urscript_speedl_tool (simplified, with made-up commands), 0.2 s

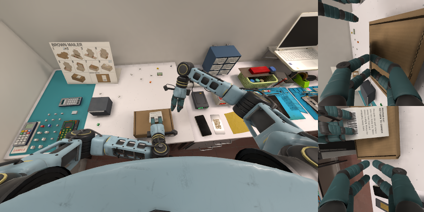R 95 540 292, -15 84 -53, 3 54 84, 4, tips 18 -10 131, 19 11 131, -19 10 131, -19 -10 131. L -16 552 222, -8 56 82, 6 83 -56, 0, tips 19 3 131, 19 -8 131, -19 -6 130, -19 5 130. Base. Camera 1486, 0 87 50, 100 0 0

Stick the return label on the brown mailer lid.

right: speedl(in_tool([0.130, 0.022, 0.032, 0.38, 0.13, 0.52]), a=5)
right: rq_move(245)
right: set_thumb([0.000, 0.000, 0.000])
right: set_index([0.000, 0.000, 0.000])
right: set_middle([0.000, 0.000, 0.000])
right: set_ring([0.000, 0.000, 0.000])
left: speedl(in_tool([-0.001, 0.049, 0.018, -0.53, 0.00, -0.01]), a=5)
left: rq_move(255)
left: set_thumb([0.000, 0.000, 0.000])
left: set_index([0.000, 0.000, 0.000])
left: set_middle([0.000, 0.000, 0.000])
left: set_ring([0.000, 0.000, 0.000])
set_base([0.000, 0.000, 0.00])
